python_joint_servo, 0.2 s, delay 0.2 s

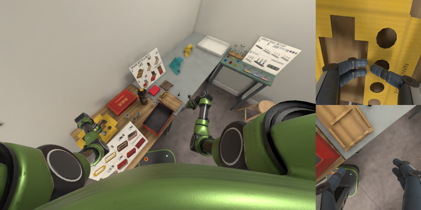R joints 26 6 85 36 -105 55, 489 -340 916, 18 -3 -98, 18 -98 6, 110, tips 0 -63 146, 12 64 147, -12 64 148. L joints 37 15 58 6 -109 9, 406 455 825, 5 4 -100, -69 -72 -7, 5, tips 0 12 129, 12 -9 131, -12 -9 131. Torso joints 796. Base. Camera 98 -7 1783, 47 -6 -88, -13 -99 0
right.servo_j([0.453, 0.108, 1.488, 0.621, -1.839, 0.959])
right.gripper.move(0.110)
right.move_thumb(0.000, -0.063, 0.146)
right.move_index(0.012, 0.064, 0.147)
right.move_middle(-0.012, 0.064, 0.148)
left.servo_j([0.649, 0.267, 1.021, 0.104, -1.909, 0.153])
left.gripper.move(0.005)
left.move_thumb(0.000, 0.012, 0.129)
left.move_index(0.012, -0.009, 0.131)
left.move_middle(-0.012, -0.009, 0.131)
torso.move(0.796)
base.move(0.000, 0.000, 0.000)

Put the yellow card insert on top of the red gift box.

right.servo_j([0.257, -0.091, 1.807, 0.617, -1.878, 1.309])
right.gripper.move(0.126)
right.move_thumb(0.000, -0.074, 0.145)
right.move_index(0.012, 0.073, 0.146)
right.move_middle(-0.012, 0.073, 0.146)
left.servo_j([0.522, 0.191, 1.322, 0.292, -1.991, 0.437])
left.gripper.move(0.000)
left.move_thumb(0.000, 0.004, 0.124)
left.move_index(0.012, -0.004, 0.127)
left.move_middle(-0.012, -0.004, 0.127)
base.move(0.000, 0.000, -0.001)
